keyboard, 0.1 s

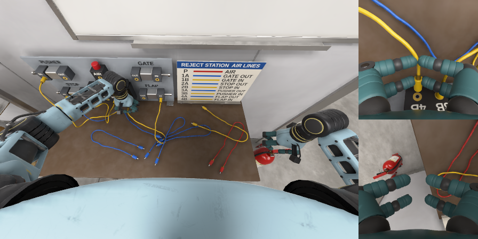R 391 545 162, 0 100 0, -95 0 31, 20, tips 19 -18 109, 19 18 109, -19 18 109, -19 -18 109. L -275 623 387, -7 100 0, -100 -7 0, 0, tips 19 7 107, 19 -9 108, -19 -11 107, -19 12 107. Base. Head 1 62. Camera 676, 0 88 47, 100 0 0

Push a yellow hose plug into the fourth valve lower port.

L> d1 w4
